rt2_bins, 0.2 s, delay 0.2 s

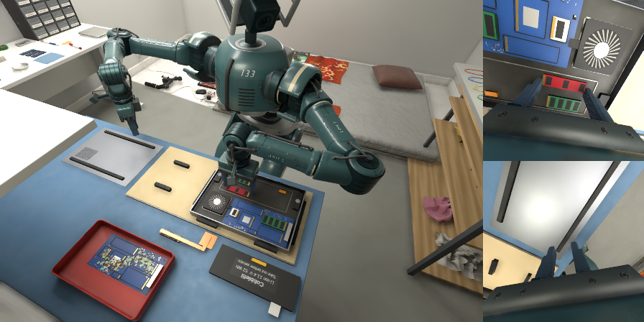R 401 -238 91, 1 0 -100, -51 -86 -1, 30. L 334 194 33, -1 0 -100, 25 -97 0, 80. Base. Camera 688 481 637, -54 -42 -73, -62 78 0

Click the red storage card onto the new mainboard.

0 128 128 128 128 128 128 185 128 128 133 128 128 128 95 128 128 128
